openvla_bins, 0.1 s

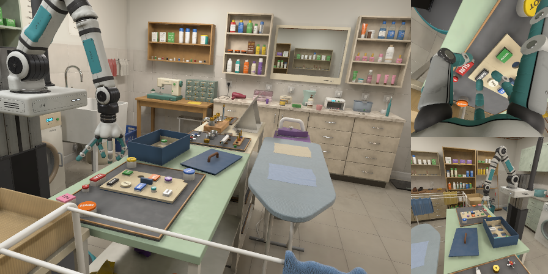R -391 81 1146, -7 96 28, 84 21 -50, 54, tips 0 -35 147, 112 -37 130, 20 28 146, -20 29 147, -113 -37 129. Base. Camera 519, 7 -96 -27

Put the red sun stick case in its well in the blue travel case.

121 136 119 128 117 125 86 128 128 128 128 128 128 128 128 128 128 128 128 128 128 128 128 128 128
